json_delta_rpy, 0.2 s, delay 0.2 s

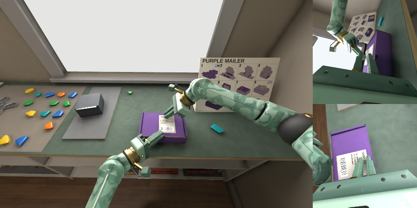R 525 -52 881, 2 58 -81, 100 -3 1, 10. L 406 -14 896, 66 -75 -5, -8 0 -100, 14. Base. Head 0 46. Camera 158 1 1337, 70 0 -72, 0 -100 0

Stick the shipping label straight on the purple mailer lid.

{"right": {"position": {"x": 0.3, "y": -0.3, "z": -0.2}, "rotation": {"roll": 0.1, "pitch": -0.4, "yaw": 0.1}, "grip": 0.12}, "left": {"position": {"x": -1.1, "y": 0.2, "z": 0.5}}}
